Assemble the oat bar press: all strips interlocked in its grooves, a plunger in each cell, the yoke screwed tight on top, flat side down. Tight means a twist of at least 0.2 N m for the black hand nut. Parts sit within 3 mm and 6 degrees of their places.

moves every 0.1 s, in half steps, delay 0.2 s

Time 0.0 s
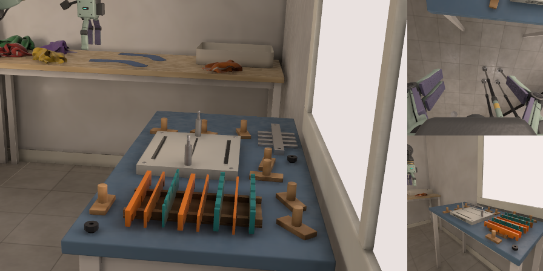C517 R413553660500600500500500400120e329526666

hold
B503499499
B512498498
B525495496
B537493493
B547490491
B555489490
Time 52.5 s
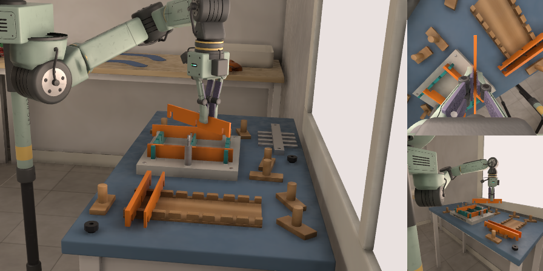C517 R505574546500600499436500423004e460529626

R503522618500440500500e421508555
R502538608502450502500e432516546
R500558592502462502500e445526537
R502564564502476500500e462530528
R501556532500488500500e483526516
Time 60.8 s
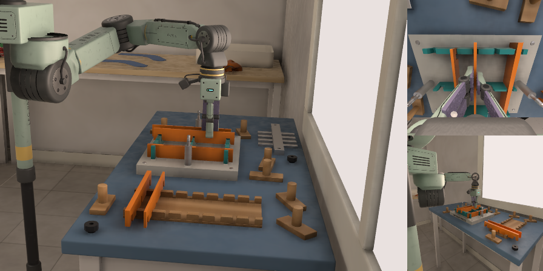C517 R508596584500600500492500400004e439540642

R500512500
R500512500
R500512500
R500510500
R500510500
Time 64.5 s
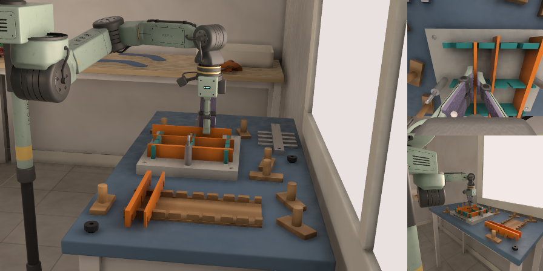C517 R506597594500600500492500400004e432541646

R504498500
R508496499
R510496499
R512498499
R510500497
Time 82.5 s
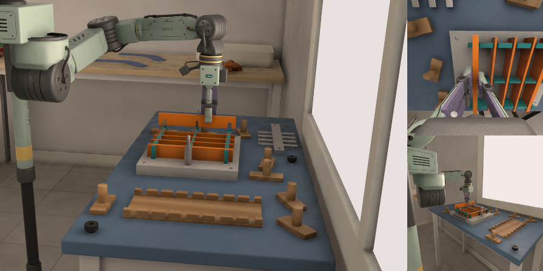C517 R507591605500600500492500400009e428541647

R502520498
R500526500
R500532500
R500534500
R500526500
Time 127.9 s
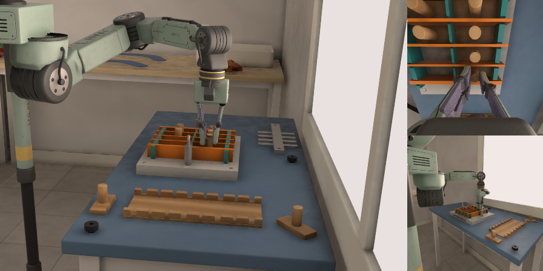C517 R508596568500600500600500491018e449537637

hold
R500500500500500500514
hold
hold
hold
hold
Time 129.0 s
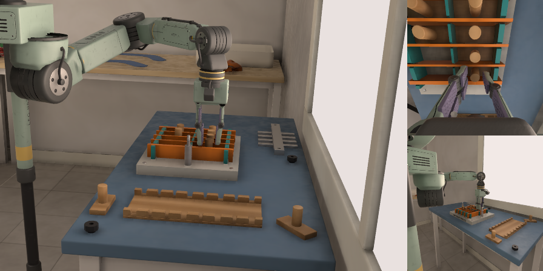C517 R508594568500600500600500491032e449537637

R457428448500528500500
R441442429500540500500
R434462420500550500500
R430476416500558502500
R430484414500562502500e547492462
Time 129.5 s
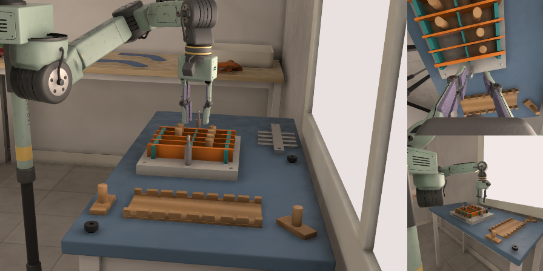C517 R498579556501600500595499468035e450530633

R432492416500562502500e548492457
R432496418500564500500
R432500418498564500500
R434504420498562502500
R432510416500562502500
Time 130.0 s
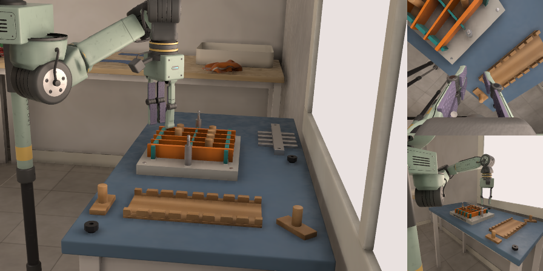C517 R479575533501600501561500421035e463527622

R430514416500562502500
R430524416498558502500
R435534422498550500500e548500407
R446550433498538500500e538504414
R457562448500528500500e532512429
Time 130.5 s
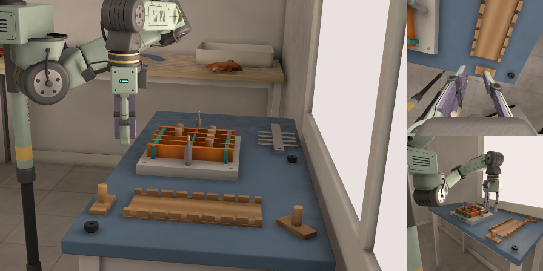C517 R459581508500600501505501400035e481527595

R475558468498516502500e520518456
R489546487498506500500
R498524498
hold
R502500500
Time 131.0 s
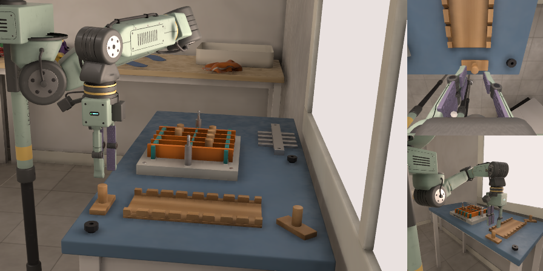C517 R452593501501600501491501400035e486530584

hold
R500502500
R500514500
R498526502
R498534502
R500538502
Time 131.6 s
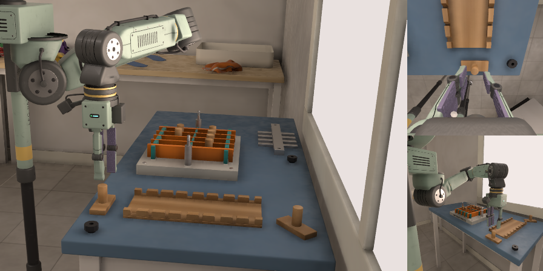C517 R453594501501600500491500400035e487531584

R500530500
R500516500500500500477
R500506500
hold
hold
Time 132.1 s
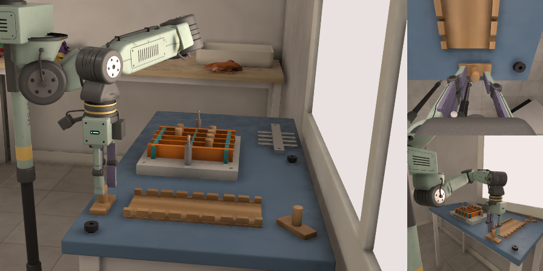C517 R452602501500600500491500400034e488534584

hold
hold
hold
hold
R500496502500500500490
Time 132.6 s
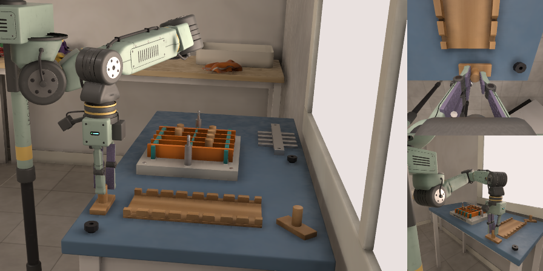C517 R452603501500600500491500400018e488534584

R503472506500502500500
R507444513500508500500
R519426534500518502500
R533422557500532502500
R545436574500546500500
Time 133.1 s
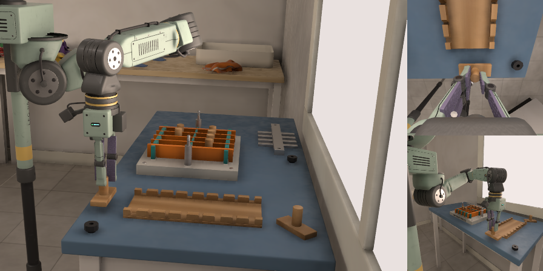C517 R453596502501600500489500401018e487533586

R550454586502556500500e466534591
R550468592502562500500e447516601
R546478590502564500500e431492599
R544484586502564500500e424484589
R544490588502566500500e419490586
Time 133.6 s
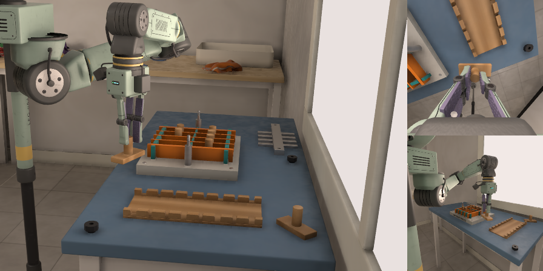C517 R464581522500600499448499415018e477538611

R542494589502566500500e423502577
R542496591502566498500e420500568
R540500591500564498500e413492558
R539504593500562500500e408486552
R539514595502558500500e418500546
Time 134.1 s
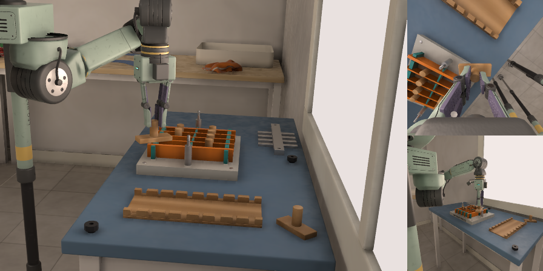C517 R476578546500600500408500460018e456537632

R534524585502550498500e431504534
R523532558502534498500e454508522
R511534531502516500500e479512512
R505522510502506500500
hold
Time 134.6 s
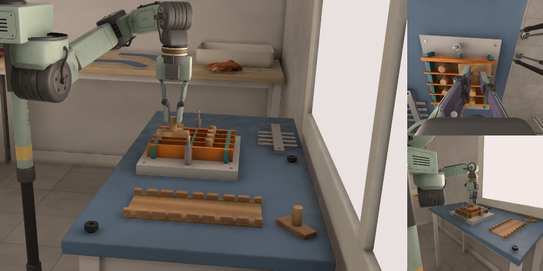C517 R485583569500600500400500506018e436538643

hold
hold
R500504500
R498510500500502500500
R498518498
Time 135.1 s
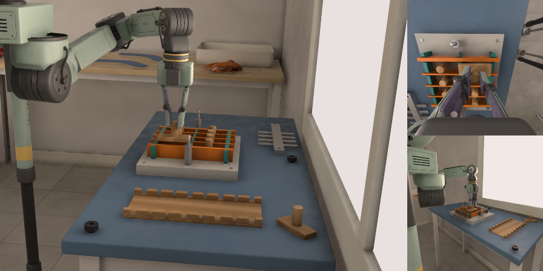C517 R485586570500600501400500508018e436539644

R500526498
R500532500
R500534500
R500528500
R500518500
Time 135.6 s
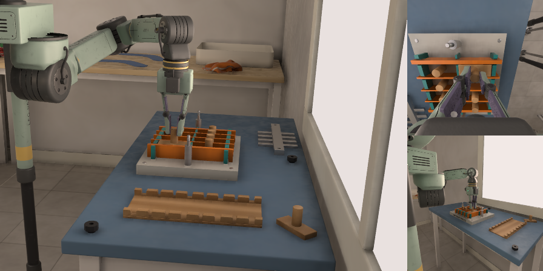C517 R485591570500600501400500509018e436542644

R500510500
Re498496500
hold
hold
R500500500500500500514
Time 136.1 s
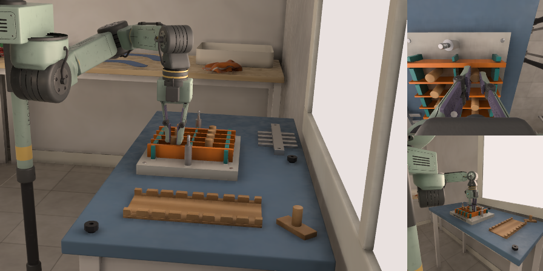C517 R485596570500600501400500509018e436544645

hold
hold
hold
hold
hold
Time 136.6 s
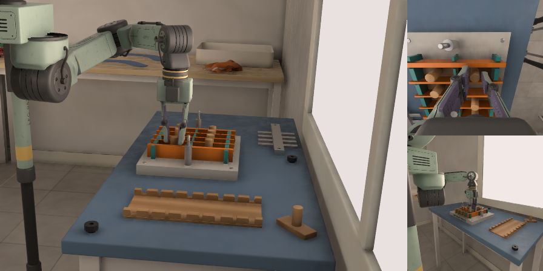C517 R485596570500600501400500509030e436544645

R500496500
R504472496500498500500
R509444489500494500500
R527430465500480500503e535446471
R545432440500466500500e560430450
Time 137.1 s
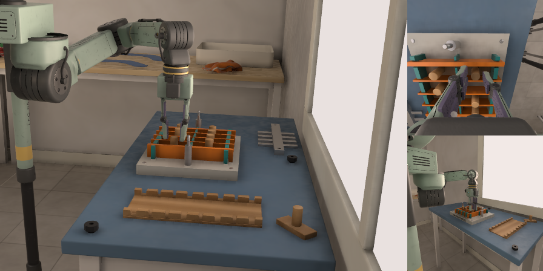C517 R486590569500600501400500507032e437541644

R559446420500452500500e574430435
R564464414500442500500e580444427
R566478414500438500500e586476426
R564486414498436498500e582492426
R563494416498434498500e578508429
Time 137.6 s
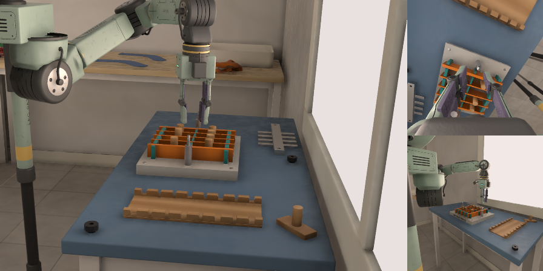C517 R501577549499600501407500462035e457526626

R559496422500434498500e566502428
R559500422500432498500e563506424
R559500422500432498500e557510425
R559502422498434498500e549504421
R559504424500434498500e539494418
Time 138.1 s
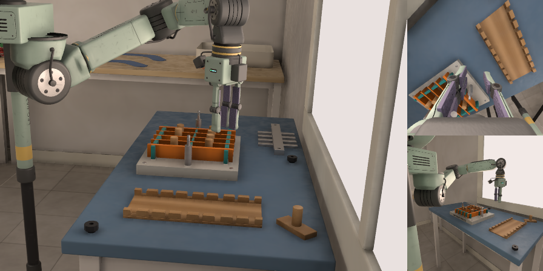C517 R518575527499600501447500415035e476527605

R559504424500434498500e532490415
R559506422500434498500e530494411
R561508420500434498500e528502405
R565514416500434498500e527510395
R566524414500438498500e522520390
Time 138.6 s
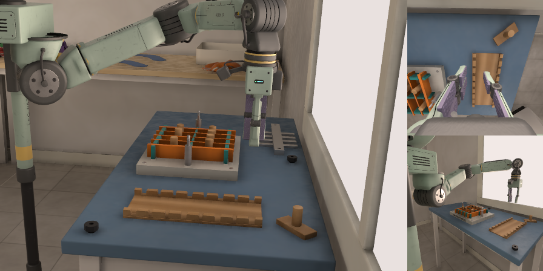C517 R532576508499600500500500400035e484526586

R566534414500440498500e518530384
R563552420500448498500
R552566435500462496500
R531562463500478496500
R515550487
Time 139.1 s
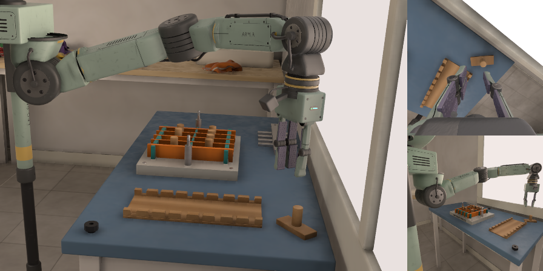C517 R550587484499600500553501415035e490535550

R506528499
R504512502
hold
hold
R496504500
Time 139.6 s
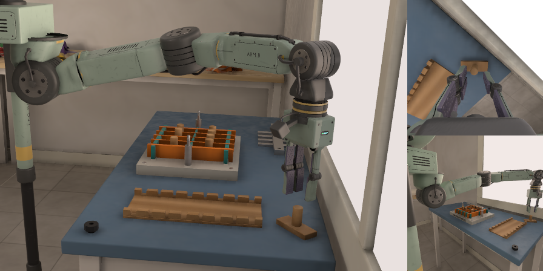C517 R552593482500600500556500417035e491539548

R494510501
R494518501
R498526500
R500530500e502508504
R500532500e502508504
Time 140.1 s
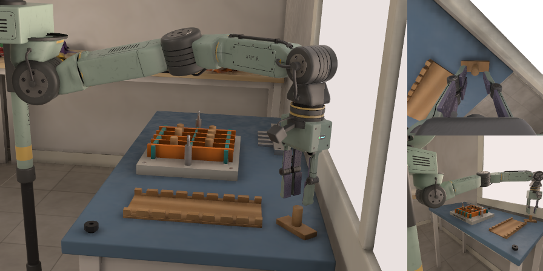C517 R551596482500600500556500417035e491539550

R500524500e502508504
R500516500500500500477e502506500
hold
R500502500
hold
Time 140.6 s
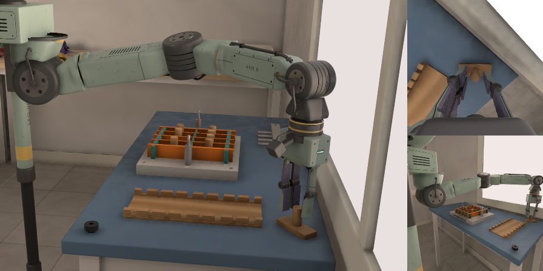C517 R551602482500600500556500417033e492542550

hold
hold
hold
hold
R500494500500500500490
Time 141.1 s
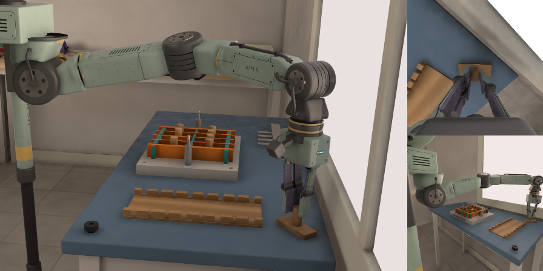C517 R551602482500600500556500417018e492542550

R497468506500502500500
R489436515500508500500
R475416536500518500500
R461414560500530502500e487444576
R449426581500542502500e481444602
